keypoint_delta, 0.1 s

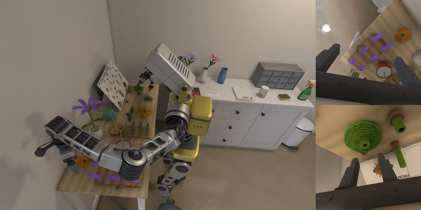R -142 959 1380, -54 82 20, -35 0 -94, 38. L -331 681 402, 0 100 0, -45 0 89, 110. Base. Camera 1031, 3 66 75, 100 -4 0

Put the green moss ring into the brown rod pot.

R499516501503501500502501500 L500500500 B500500500
